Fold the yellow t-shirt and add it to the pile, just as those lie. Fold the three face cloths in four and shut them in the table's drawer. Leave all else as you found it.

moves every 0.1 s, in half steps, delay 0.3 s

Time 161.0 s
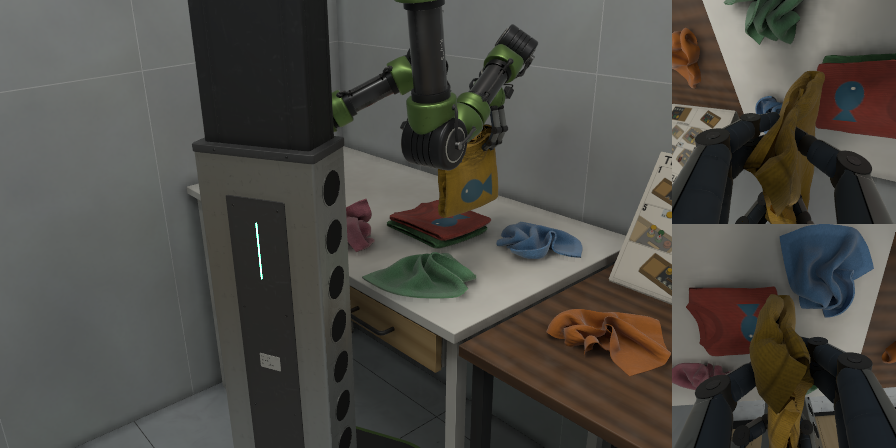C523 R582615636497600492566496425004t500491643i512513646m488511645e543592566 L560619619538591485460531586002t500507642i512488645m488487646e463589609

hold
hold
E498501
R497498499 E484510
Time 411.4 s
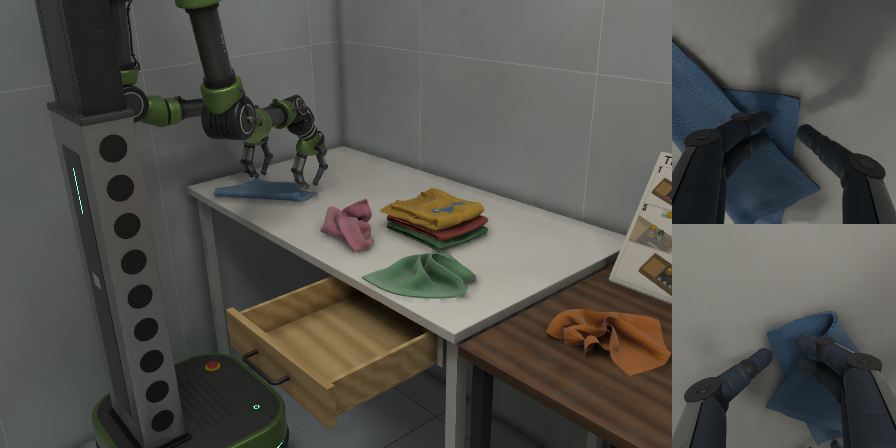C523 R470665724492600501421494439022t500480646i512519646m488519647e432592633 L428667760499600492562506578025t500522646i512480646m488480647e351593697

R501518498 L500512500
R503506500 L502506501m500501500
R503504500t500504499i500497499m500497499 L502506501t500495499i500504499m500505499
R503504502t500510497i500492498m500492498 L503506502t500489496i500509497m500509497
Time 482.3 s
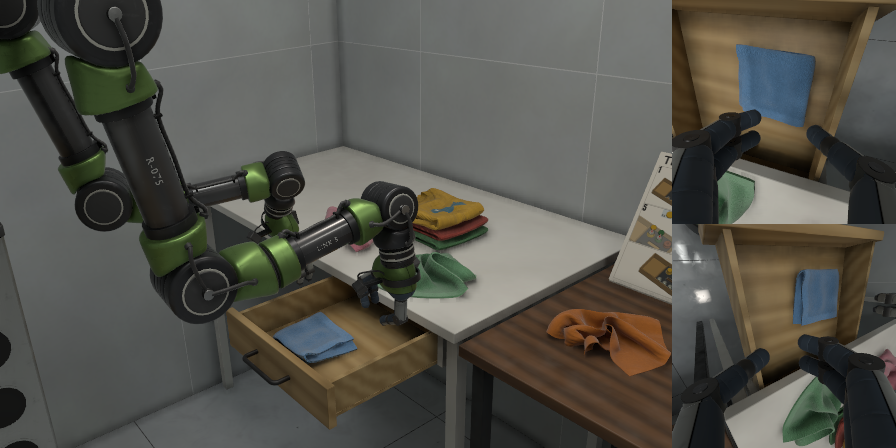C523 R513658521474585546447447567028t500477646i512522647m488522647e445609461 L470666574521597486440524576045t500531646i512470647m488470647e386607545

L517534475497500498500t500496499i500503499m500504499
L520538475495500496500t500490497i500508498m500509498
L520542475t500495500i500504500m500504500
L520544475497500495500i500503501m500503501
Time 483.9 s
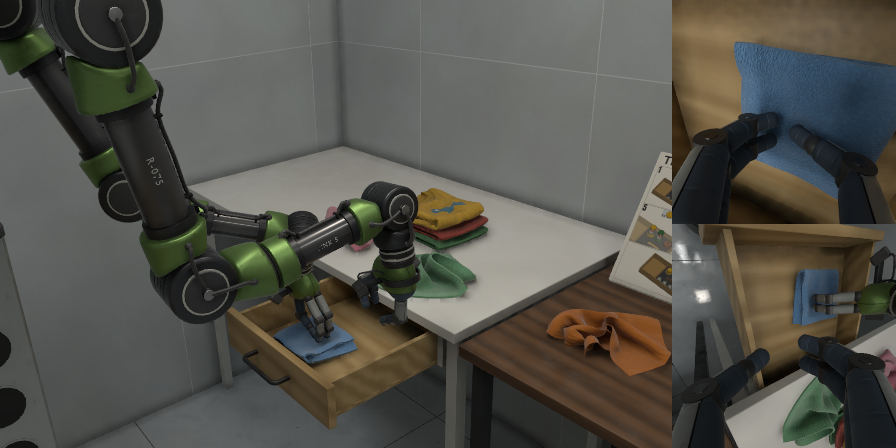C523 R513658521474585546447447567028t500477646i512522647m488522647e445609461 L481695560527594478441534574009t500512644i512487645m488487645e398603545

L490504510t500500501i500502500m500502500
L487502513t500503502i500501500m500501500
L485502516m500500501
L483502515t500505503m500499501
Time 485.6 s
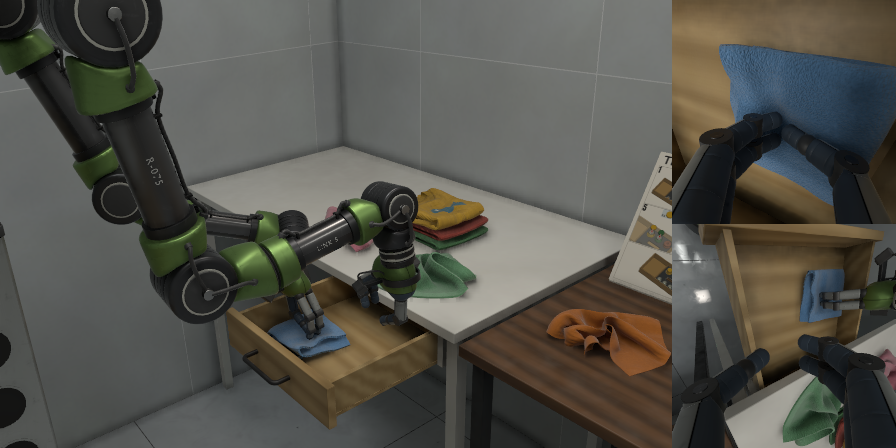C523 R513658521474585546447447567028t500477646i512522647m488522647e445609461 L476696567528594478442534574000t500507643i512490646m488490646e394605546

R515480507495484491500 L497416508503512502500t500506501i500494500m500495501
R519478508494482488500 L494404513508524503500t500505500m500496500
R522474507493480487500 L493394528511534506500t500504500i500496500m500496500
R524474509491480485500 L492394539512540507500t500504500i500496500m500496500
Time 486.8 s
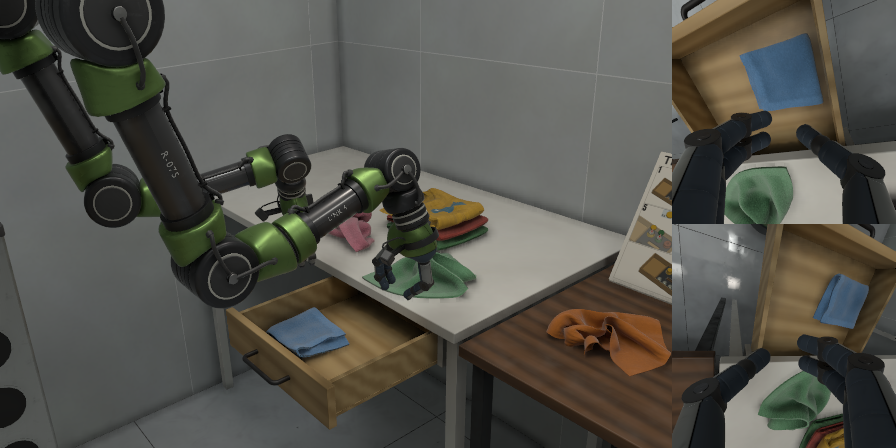C523 R523648525480594527420469551026t500478646i512521647m488521646e452607467 L476656579513598484479519596024t500521645i512480646m488480646e390606546

R523472510491480485500 L531460532514540498500
R519474508493480487500 L534468532512538497500
R518478507494482488500 L532478528511534496500
R516480505496484489500i500499500m500499500 L528484525510530497500
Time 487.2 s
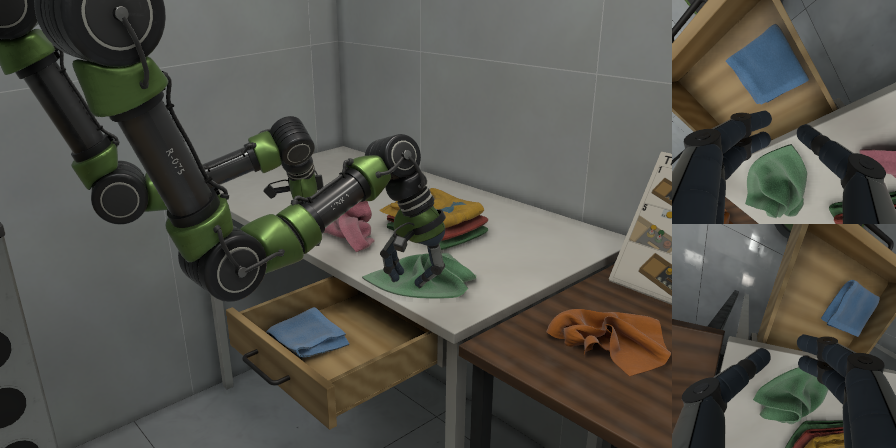C523 R527644526484597521412477542026t500478646i512521647m488521646e455605470 L480648584510599489502511599025t500521645i512479646m488480646e393605548

R512484504496488492500 L523490519507524498500
R508488503497492495500 L517494514507518498500
R503494502498496496500 L508498509
hold
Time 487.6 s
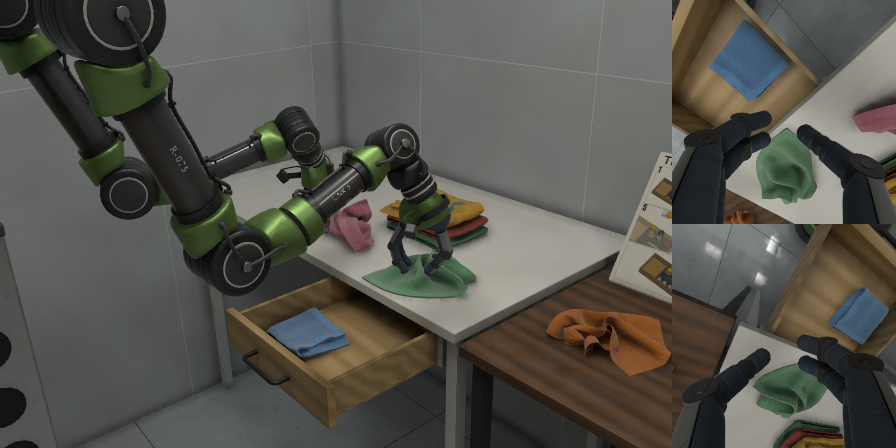C523 R532640528490598515406486531026t500478646i512521647m488521646e456605472 L486643590509599494525504597025t500521645i512479646m488480646e396603549

hold
L498498499
hold
hold
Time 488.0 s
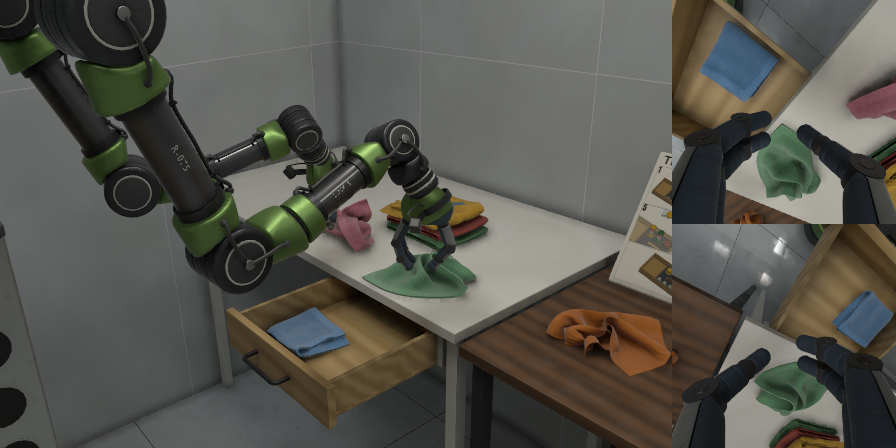C523 R533638528493599512404490527025t500478646i512520647m488520646e456604473 L489642593509600497535500594025t500521645i512479646m488480646e397603550

R497498498 L497498498
R495498496 L495498496 B502500500
R491498495 L491498495 B503500500
R491500495 L491500495 B504500500
R489500494 L489500494 B505499500
R486498492 L486500492 B506499500
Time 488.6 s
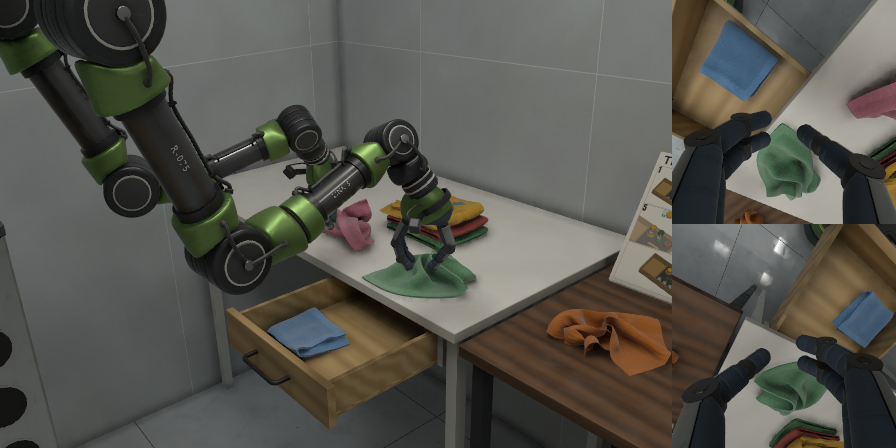C523 R533638528493599513404490527025t500478646i512520647m488520646e456605473 L489642592509599497535500594025t500521645i512479646m488480646e397603550

R485498490 L483500489 B507499500
R480498489 L480498489 B508499500
R479498488 L479498488 B509499500
R479498488 L476498489 B510499499
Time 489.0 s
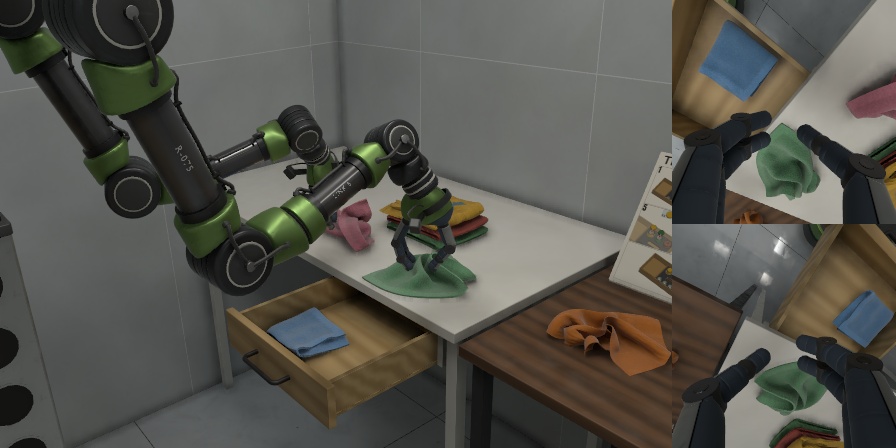C523 R533638529493599513404490527025t500478646i512520647m488520646e457605473 L489642593509599497535500594025t500521645i512479646m488480646e398604550

R477498487 L474500487 B511499499
R473500486 L474500484 B511499500
R471500485 L472500483 B512498500
R470498484 L471498482 B513498500
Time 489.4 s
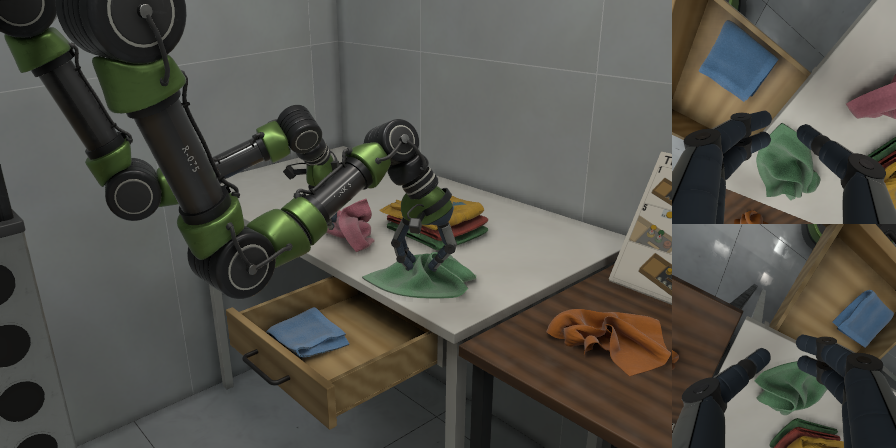C523 R534638528493599513404490527025t500478646i512520647m488520646e457606473 L489642593510599497535500594025t500521645i512479646m488480646e398605551

R469498481 L469498481 B514498500
R469498481 L468500482 B514498500
R466500481 L466500481 B515498499
R465500480 L465498480 B516498499
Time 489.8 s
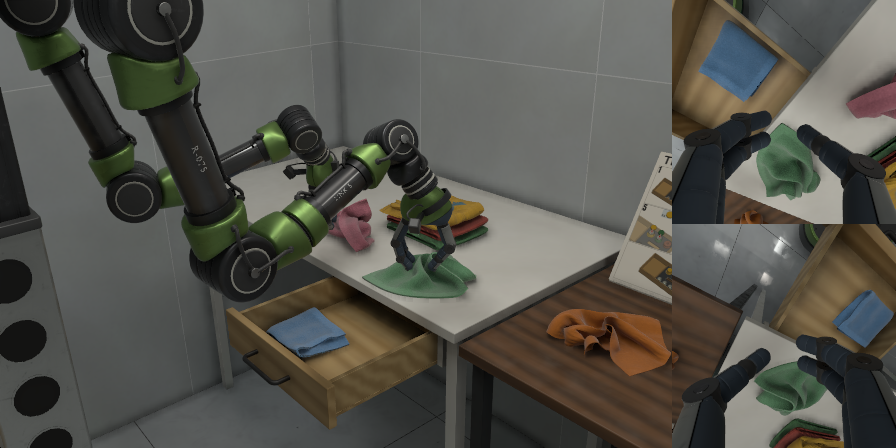C523 R533638529493599513404490527025t500478646i512520647m488520646e458608472 L489642592510599497535500594025t500521645i512479646m488480646e398607552

R463500479 L463498479 B516498500
R463498479 L463500479 B516498500
R463498479 L462500477 B516498500
R462498477 L463498479 B517498500
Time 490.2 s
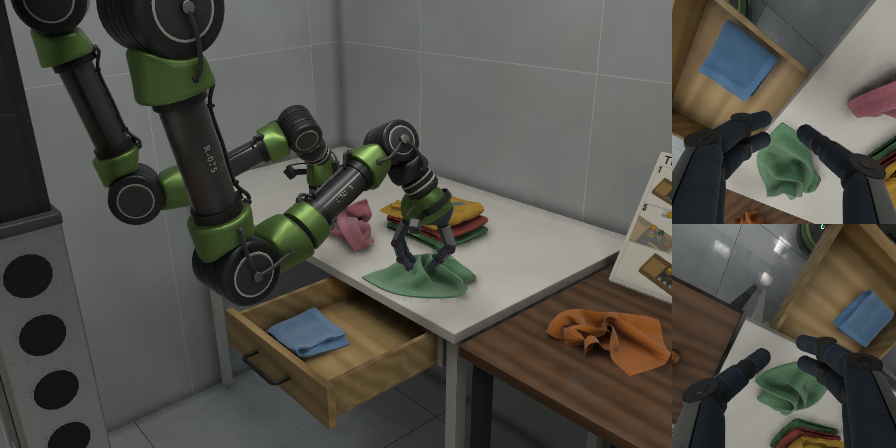C523 R533638528493599513404490527025t500478646i512520647m488520646e459609472 L489642592510599497535500594025t500521645i512479646m488480646e398608553

R463500479 L462498477 B517498500
R463500479 L463500479 B517498499
R463498479500498500500 L463500479 B516498499
R462498477 L462500477 B516498500
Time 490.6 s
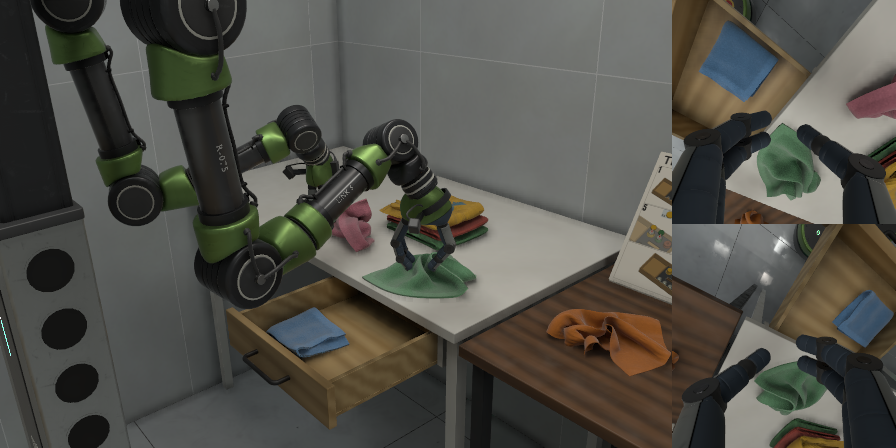C523 R533638528493599513404490527025t500478646i512520647m488520646e460610471 L489642592510599497535500594025t500521645i512479646m488480646e397609555

R462498478 L462498478 B516498500
R463500479 L462498477 B517498499
R465500480 L465498480 B516498499
R466500481 L466500481 B516498500
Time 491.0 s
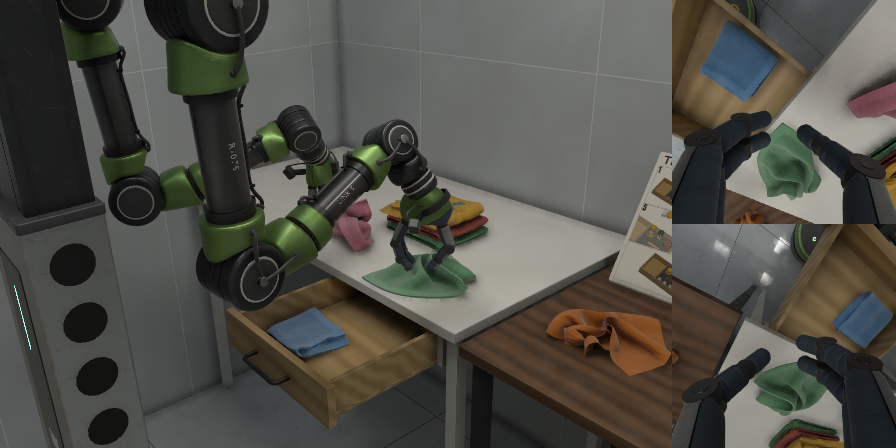C523 R533638528493599513404490526025t500478646i512520647m488520646e461610470 L489642592510599497535500594025t500521645i512479646m488480646e397610557

R465498480 L465500480 B515498500
R465498480 L465500480 B514498500
R468498480 L468500480 B514498500
R469500481 L469498481 B513498500
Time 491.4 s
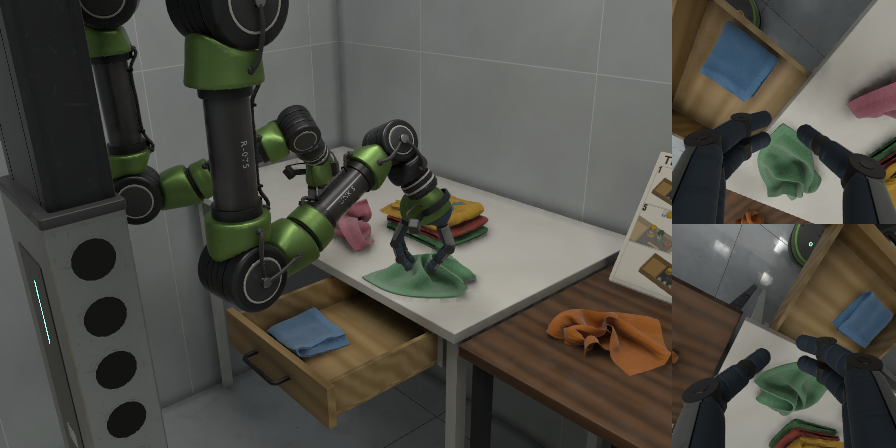C523 R533638528493599513404490527025t500478646i512520647m488520646e462610469 L489642592509599497536500593025t500521645i512479646m488480646e396610559

R472500483 L472498483 B512498499
R474500485 L474498485 B512498499
R474498485 L474500485 B512499500
R477500487 L477500487 B510499500
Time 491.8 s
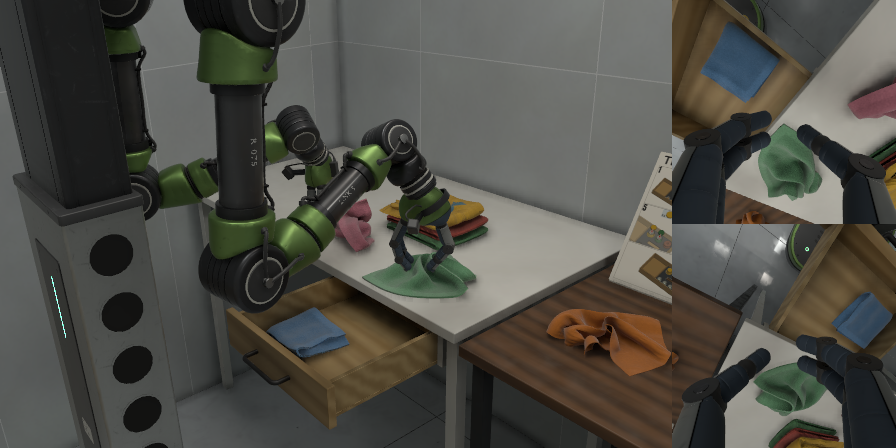C523 R533638528493599513404490527025t500478646i512520647m488520646e463609467 L488642592509599497536500593025t500521645i512479646m488480646e396610561

R479500488 L477500487 B509499500
R479498488 L479498488 B508499500
R481498488 L481498488 B507499500
R485498490 L485498490 B506499500
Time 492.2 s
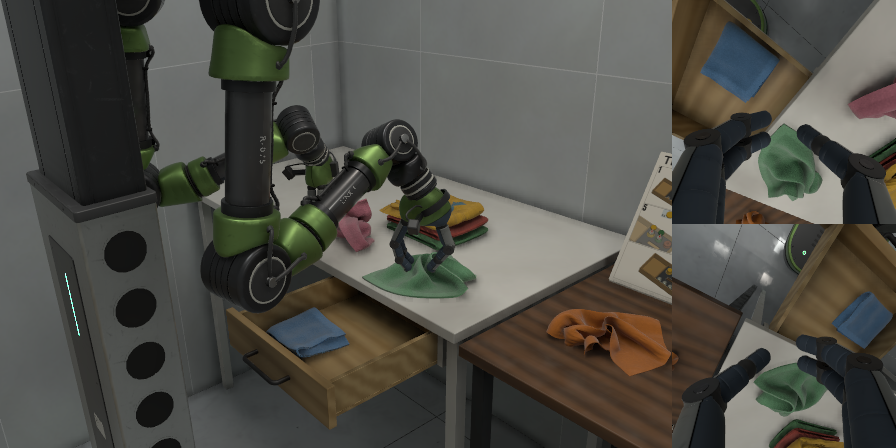C523 R533638528493599513404490527025t500478646i512520647m488520646e464609465 L489642592509599497536500593025t500521645i512479646m488480646e395609563

R486500492 L488498493 B505499500
R489500494 L489500494 B504499500
R491498495 L491500495 B503500500
hold
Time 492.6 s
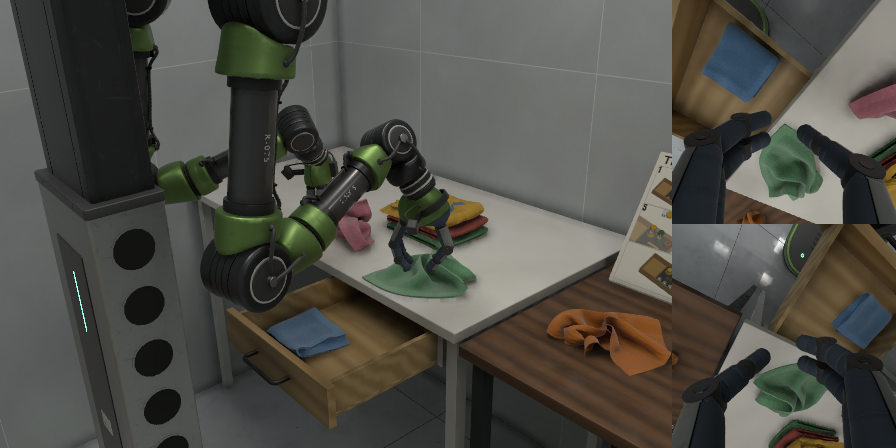C523 R532638527493599513404490527025t500478646i512520647m488520646e464608464 L488642592510599497536500593025t500521645i512479646m488480646e394609564

B501500500
hold
hold
L498500499
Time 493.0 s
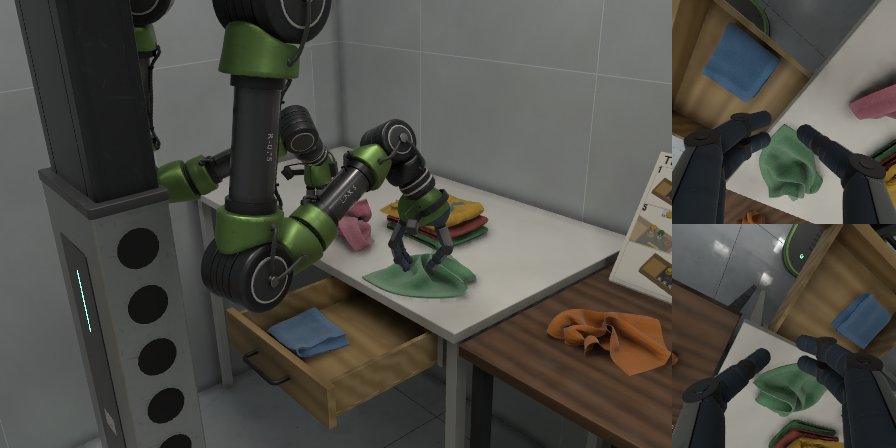C523 R532638527493599513404490527025t500478646i512520647m488520646e464607464 L488642592509600497536500593025t500521645i512479646m488480646e394609565

R498500499
hold
hold
R503500505500496497500 L504504498500504500500
R507502513500490497500 L512508494500508500500
